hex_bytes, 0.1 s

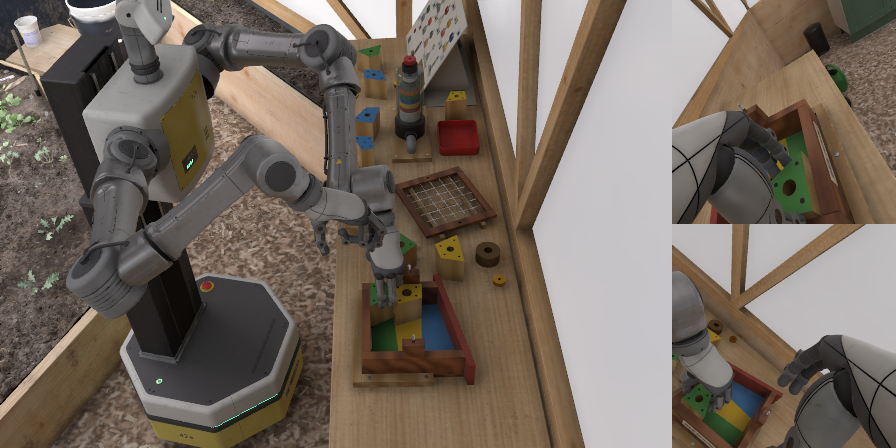R -45 926 927, 0 100 0, 100 0 10, 66, tips 12 10 134, 25 92 135, 7 92 135, -11 43 71. L 15 1177 1032, -1 100 0, -22 0 98, 45, tips 13 -19 134, 26 -82 136, 7 -77 135, -11 -46 60. Base. Camera 1268, -5 69 73, 100 7 0

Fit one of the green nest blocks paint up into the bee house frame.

8008008008008008005DA800800800800800800800800800800800800801801809800800800B59800800800800800800800800800800800800800800800
